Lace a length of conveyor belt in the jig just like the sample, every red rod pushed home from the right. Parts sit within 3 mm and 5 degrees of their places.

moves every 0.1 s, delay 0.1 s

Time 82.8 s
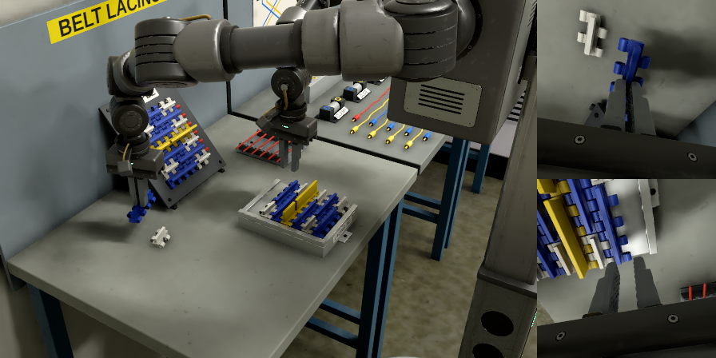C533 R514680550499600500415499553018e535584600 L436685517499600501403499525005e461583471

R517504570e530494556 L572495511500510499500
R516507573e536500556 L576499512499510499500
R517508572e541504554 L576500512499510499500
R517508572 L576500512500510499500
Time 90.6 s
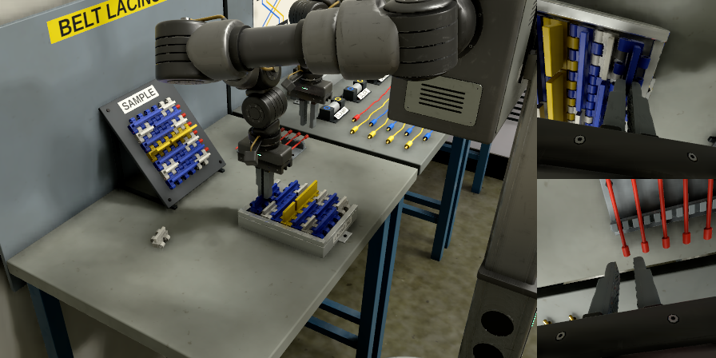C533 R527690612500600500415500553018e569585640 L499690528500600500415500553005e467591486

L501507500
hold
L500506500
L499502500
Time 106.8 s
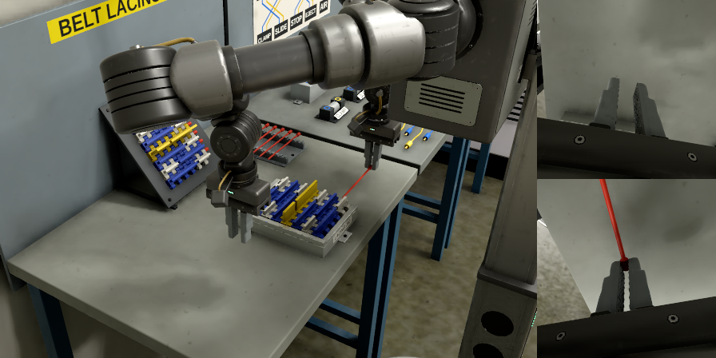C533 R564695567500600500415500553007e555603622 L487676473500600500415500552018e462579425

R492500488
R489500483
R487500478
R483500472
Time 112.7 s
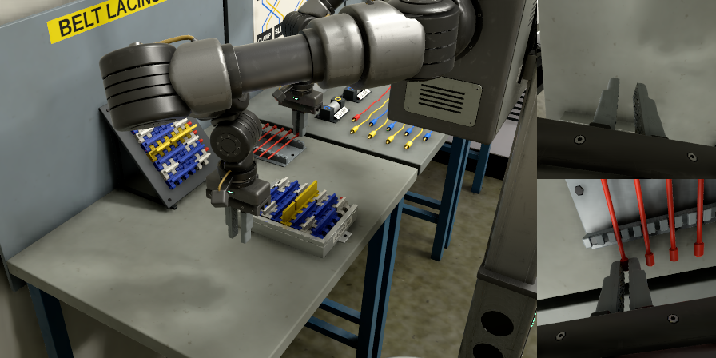C533 R522698615500600500415500553007e564588636 L487676473500600500415500552018e462579425

R505482494
R511480488
R519480478
R525481469
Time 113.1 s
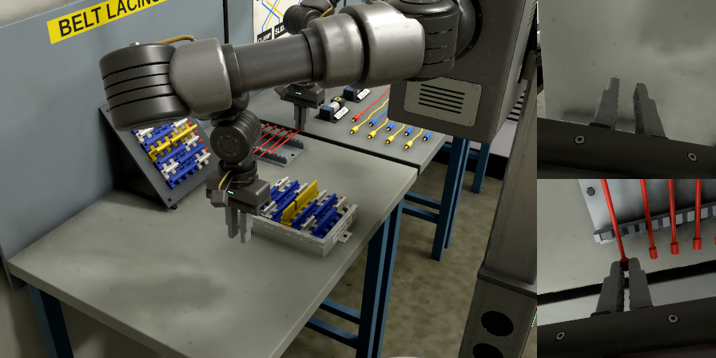C533 R525692612499600500415499553007e565583638 L487676473500600500415500552018e462579425

R532487461
R539495453e496501497
R543502448
R544505446
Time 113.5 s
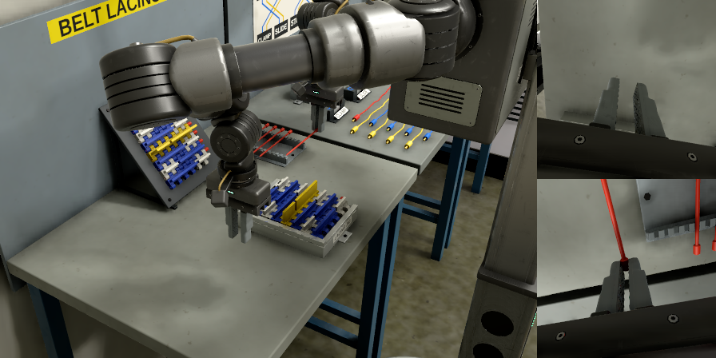C533 R537688596499600500415499553007e565583637 L487676473500600500415500552018e462579425

R542507449
R537509455
R531511463
R524512470
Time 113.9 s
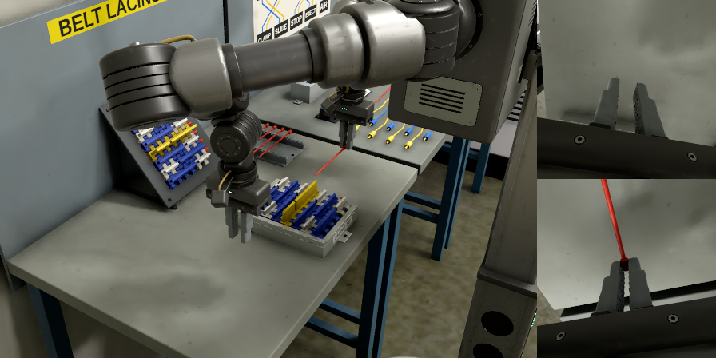C533 R553690578499600500415499553007e558592630 L487676473500600500415500552018e462579425

R516511480
R509510489
R505508496
hold
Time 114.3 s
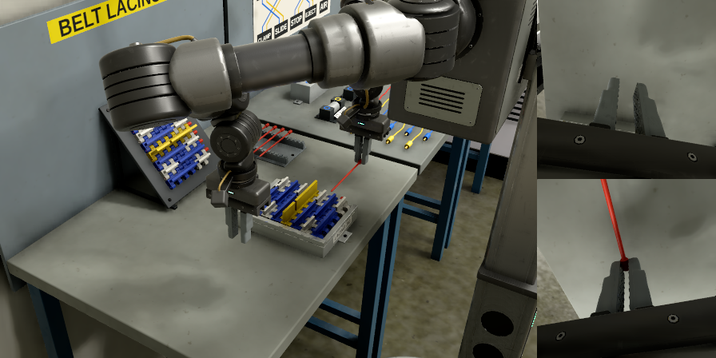C533 R559695571500600500415500553007e556598626 L487676473500600500415500552018e462579425

hold
R500500500
hold
R499500499
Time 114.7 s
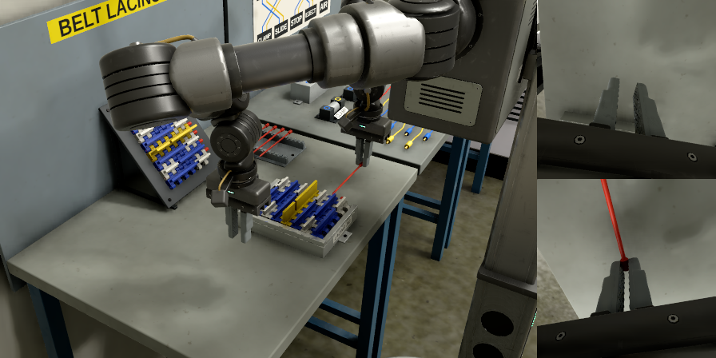C533 R559695571500600500415500553007e556599626 L487676473500600500415500552018e462579425

R498500498500499500500
R496500496
R494500492
R492500487
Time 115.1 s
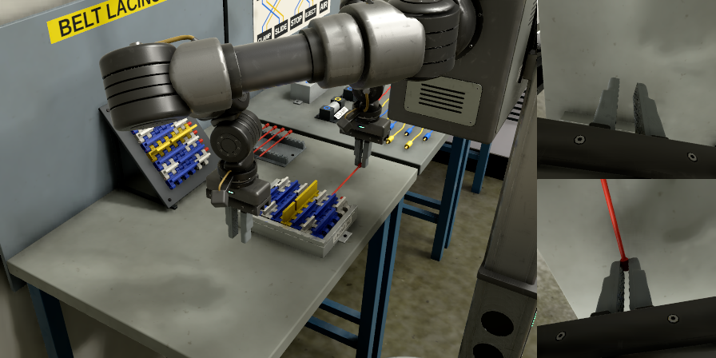C533 R558695569500600500415500552007e555599624 L487676473500600500415500552018e462579425

R490500482e483499482
R487500478
R482500472
R479500467
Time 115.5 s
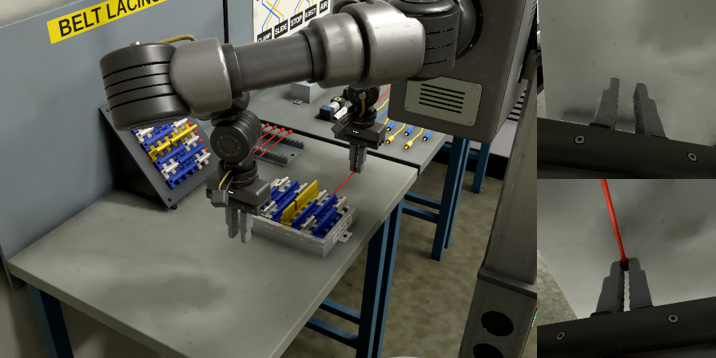C533 R553695561500600500415500552007e548599616 L487676473500600500415500552018e462579425

R477500464
R477499464
R478499465
R480499468
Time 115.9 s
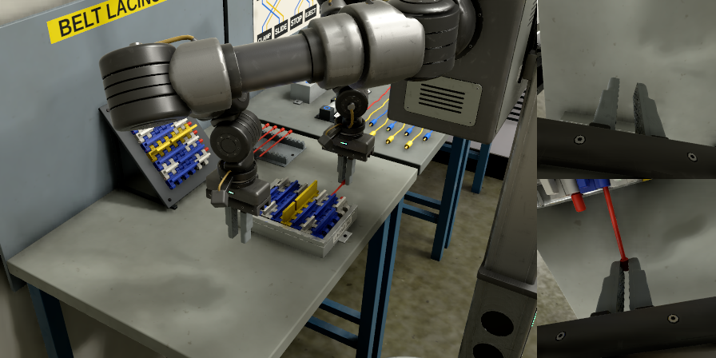C533 R544695547500600500415500552007e540600602 L487676473500600500415500552018e462579425

R483500473
R487500478
R490500484
R493500488
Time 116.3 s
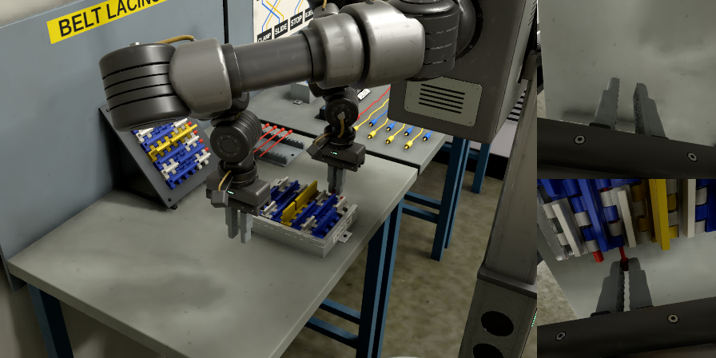C533 R539695538500600500415500552007e536600593 L487676473500600500415500552018e462579425

R496500493
hold
R499500499
hold
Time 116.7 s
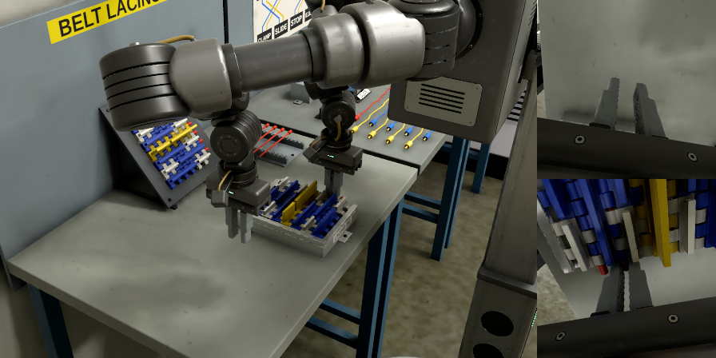C533 R537695536500600500415500552007e536600591 L487676473500600500415500552018e462579425

hold
R500500500500500500510
R500500500500500500508
hold
hold
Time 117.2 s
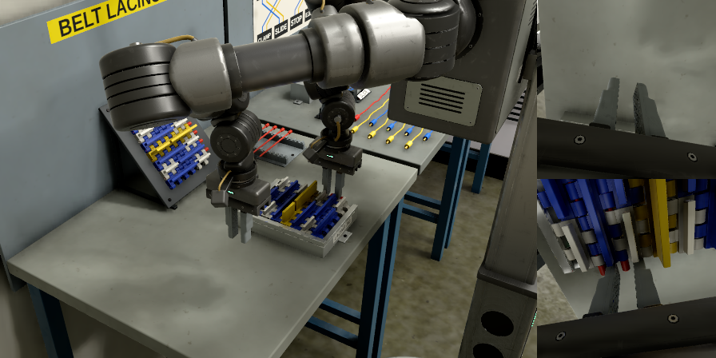C533 R537695536500600500415500552015e536600591 L487676473500600500415500552018e462579425

hold
R502497503
R505494507
R505491515
R504490524
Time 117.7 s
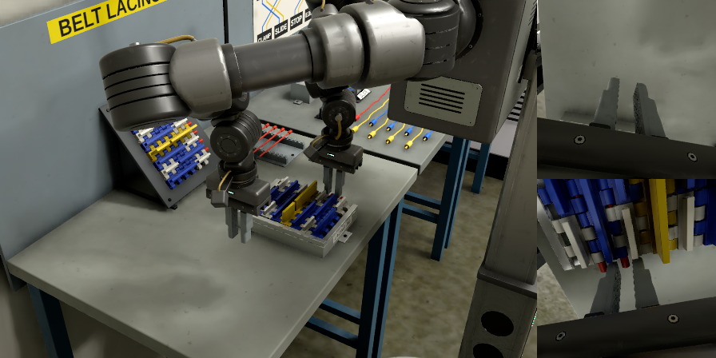C533 R538694538500600500415500552015e536599593 L487676473500600500415500552018e462579425

R500489536
R498490546e515482543
R492493555e520479549
R486496562e526481551
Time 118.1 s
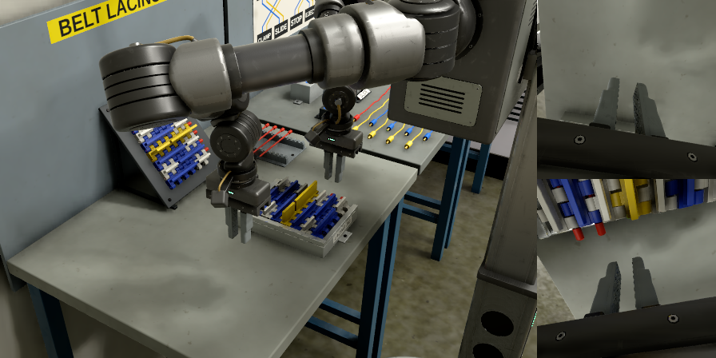C533 R538690555500600500415500552015e541593609 L487676473500600500415500552018e462579425

R481499566
R478500570
R477501570
R477502569
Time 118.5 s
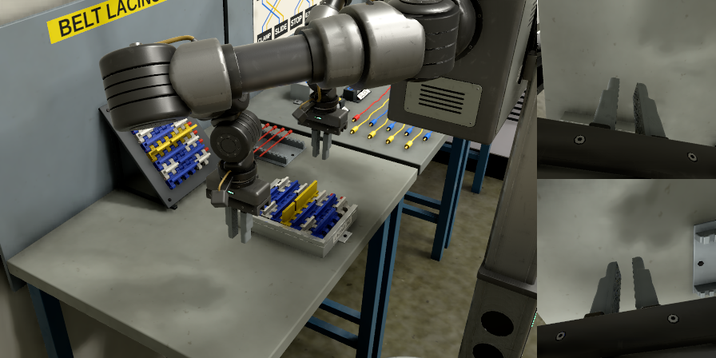C533 R531690577500600500415500552015e553587626 L487676473500600500415500552018e462579425

R477502568500501500500
R477503567
R479503561
R483503551
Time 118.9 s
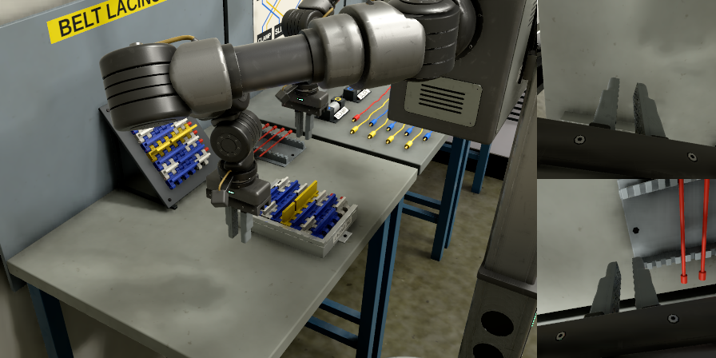C533 R521691603500600500415500553015e560585634 L487676473500600500415500552018e462579425

R487502538
R491501529
R495501516
R497500507
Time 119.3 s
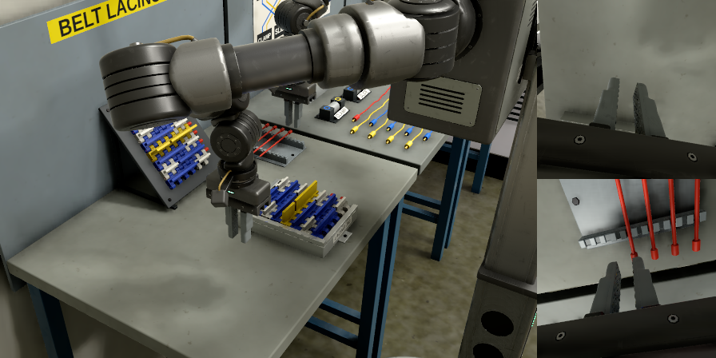C533 R517692618500600500415500553015e562584635 L487676473500600500415500552018e462579425

R499500501
hold
hold
R500513500
R500523500
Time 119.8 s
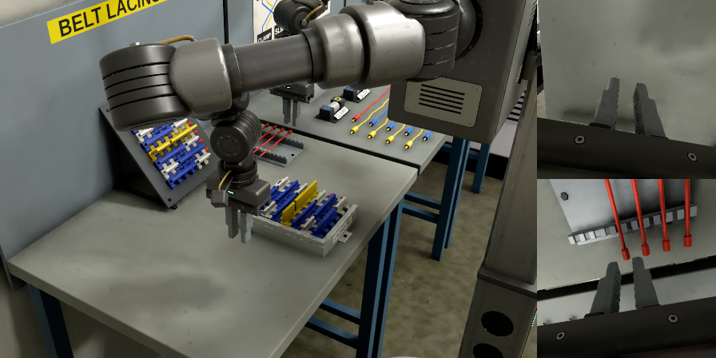C533 R516692619500600500415500553015e562585635 L487676473500600500415500552018e462579425

R501522499
R500509500
hold
hold
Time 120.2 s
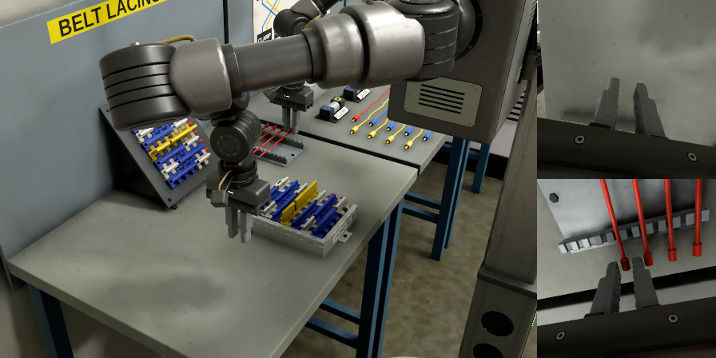C533 R516698619500600500415500553015e561589633 L487676473500600500415500552018e462579425

hold
R500500500
R500500500500500500485
hold
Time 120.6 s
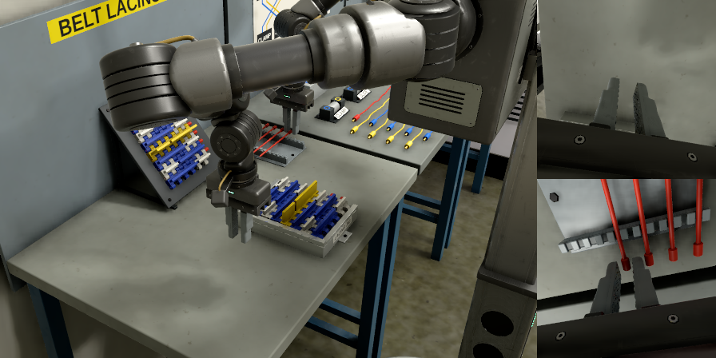C533 R516698619500600500415500553010e561589633 L487676473500600500415500552018e462579425

hold
hold
R500496499
R501488498
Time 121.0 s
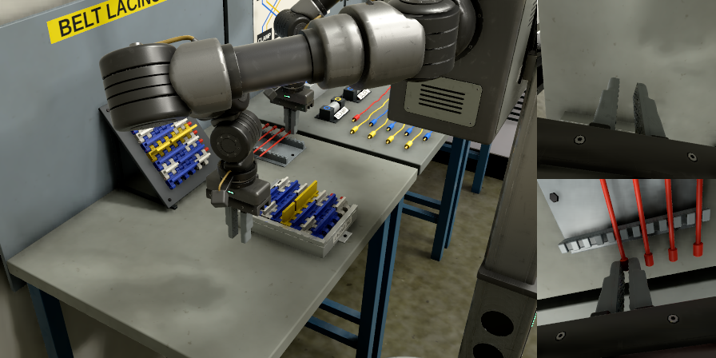C533 R516697618500600500415500553007e561589633 L487676473500600500415500552018e462579425

R505482494
R510479488e504482507
R518480478
R525481469
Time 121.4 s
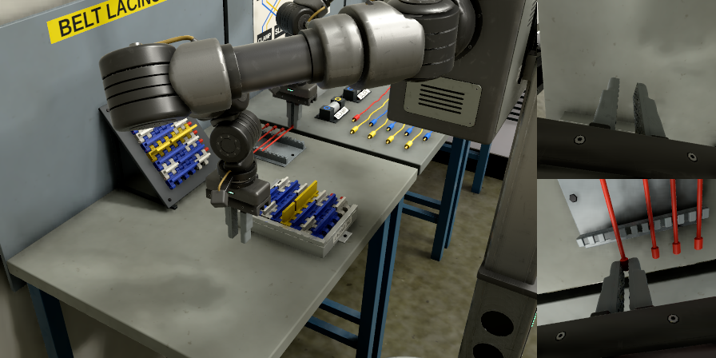C533 R521690613500600500415500553007e563583636 L487676473500600500415500552018e462579425

R533487460
R539495453
R543502448
R545505446
